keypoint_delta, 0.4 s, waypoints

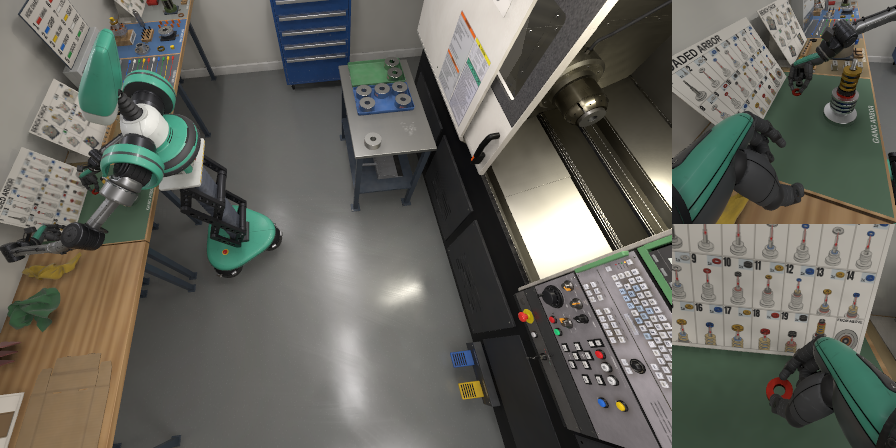R -1367 1291 834, -7 86 -50, -99 0 13, 11, tips 15 29 123, 15 66 124, 7 44 65, -10 41 58, -22 41 53. L -1257 1159 514, 37 87 33, 67 -1 -74, 35, tips 15 -13 125, 15 -81 125, 7 -44 74, -10 -41 66, -21 -39 60. Base. Camera 1361, -2 90 43, 100 2 0

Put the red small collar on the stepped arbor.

R538409507491501502512501499t501514496i502487496m500501498r500501498l500501498 L500500500497500504503500497t500500500i500500500m500500500r500500500l500500500
